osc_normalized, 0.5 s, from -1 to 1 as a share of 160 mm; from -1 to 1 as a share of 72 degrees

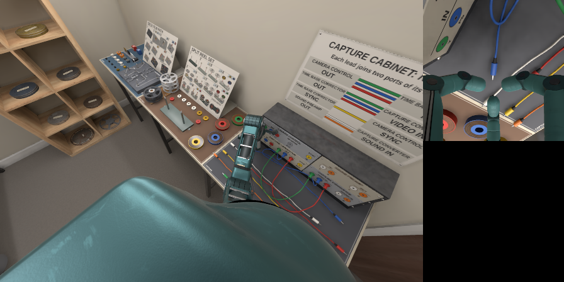R 539 195 926, -1 0 -100, -100 -6 1, 26, tips 0 -21 136, 19 11 136, -18 10 136. Base. Camera 81 48 1614, 40 37 -84, 68 -73 0

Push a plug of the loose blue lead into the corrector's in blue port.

[-0.132, -0.121, -0.111, -0.003, 0.118, -0.078, 0.11, 0.000, -0.122, 0.091, 0.103, 0.057, 0.090, -0.105, 0.058, 0.091, 0.000, 0.000, 0.000]
